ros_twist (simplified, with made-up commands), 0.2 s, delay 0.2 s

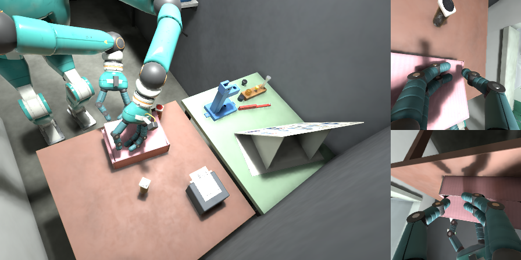R 555 65 79, 63 -41 -66, 39 90 -19, 23, tips 0 -19 146, 12 18 147, -12 23 148. L 674 30 96, 22 -54 -81, -18 -84 51, 18, tips 0 19 145, 12 -18 147, -12 -14 145. Base. Camera 966 -129 727, -27 50 -82, 65 72 23

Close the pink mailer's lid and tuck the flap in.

right_twist: {linear: {x: -0.005, y: -0.002, z: 0.002}, angular: {x: 0.00, y: 0.00, z: 0.00}}
right_gripper: {position: 0.024}
right_thumb: {thumb_x: 0.000, thumb_y: 0.000, thumb_z: 0.000}
right_index: {index_x: 0.000, index_y: 0.000, index_z: 0.000}
right_middle: {middle_x: 0.000, middle_y: -0.020, middle_z: -0.006}
left_twist: {linear: {x: 0.000, y: 0.000, z: 0.000}, angular: {x: 0.00, y: 0.00, z: 0.00}}
left_gripper: {position: 0.025}
left_thumb: {thumb_x: 0.000, thumb_y: 0.000, thumb_z: 0.000}
left_index: {index_x: 0.000, index_y: 0.000, index_z: 0.000}
left_middle: {middle_x: 0.000, middle_y: -0.013, middle_z: 0.005}
cmd_vel: {linear: {x: 0.000, y: 0.000}, angular: {z: 0.00}}
